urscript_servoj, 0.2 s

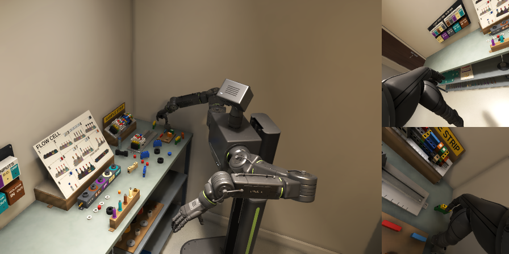R joints 89 110 -113 83 66 -35 33, 280 -730 90, -8 -9 -99, 72 -70 0, 39, tips 12 4 104, 12 75 105, 6 36 62, -9 34 55, -18 33 50. L joints 51 121 -41 118 109 -57 7, 362 465 351, 0 0 -100, -100 0 0, 81, tips 13 10 103, 18 -89 104, 3 -90 105, -11 -90 102, -24 -88 86. Torso joints 732. Base. Camera 589 1232 1193, -22 -84 -49, -97 21 8
servoj([1.5536, 1.9186, -1.9684, 1.4564, 1.1444, -0.6080, 0.5766]) # right
rq_move(130) # right
set_thumb([0.012, 0.004, 0.104]) # right
set_index([0.012, 0.075, 0.105]) # right
set_middle([0.006, 0.036, 0.062]) # right
set_ring([-0.009, 0.034, 0.055]) # right
set_little([-0.018, 0.033, 0.050]) # right
servoj([0.8982, 2.1088, -0.7081, 2.0601, 1.9033, -0.9979, 0.1303]) # left
rq_move(0) # left
set_thumb([0.013, 0.010, 0.103]) # left
set_index([0.018, -0.089, 0.104]) # left
set_middle([0.003, -0.090, 0.105]) # left
set_ring([-0.011, -0.090, 0.102]) # left
set_little([-0.024, -0.088, 0.086]) # left
set_torso([0.732])
set_base([0.000, 0.000, 0.0000])

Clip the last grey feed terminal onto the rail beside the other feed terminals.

servoj([1.5597, 1.9472, -1.9949, 1.3622, 1.1974, -0.5776, 0.4868]) # right
set_thumb([0.013, 0.003, 0.104]) # right
set_ring([-0.009, 0.034, 0.056]) # right
set_little([-0.017, 0.033, 0.049]) # right
servoj([0.8976, 2.1084, -0.7067, 2.0594, 1.9032, -0.9988, 0.1306]) # left
